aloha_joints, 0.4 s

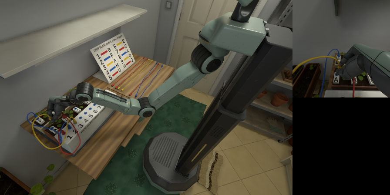R joints -42 36 90 -14 -78 66, 659 499 979, 15 58 -80, 97 -25 -1, 1, tips 21 41 149, 23 68 151, 8 54 76, -14 52 67. Torso joints 570. Base. Camera 77 675 1613, 27 -64 -72, -88 -47 9
[-0.734, 0.636, 1.568, -0.244, -1.363, 1.157, 0.01, 0.021, 0.041, 0.149, 0.023, 0.068, 0.151, 0.008, 0.054, 0.076, -0.014, 0.052, 0.067, 0.570, 0.000, 0.000, 0.000]

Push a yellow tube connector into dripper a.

[-0.747, 0.638, 1.467, -0.258, -1.268, 1.198, 0.00, 0.021, 0.056, 0.144, 0.025, 0.053, 0.146, 0.008, 0.054, 0.076, -0.014, 0.052, 0.067, 0.570, 0.000, 0.000, 0.000]
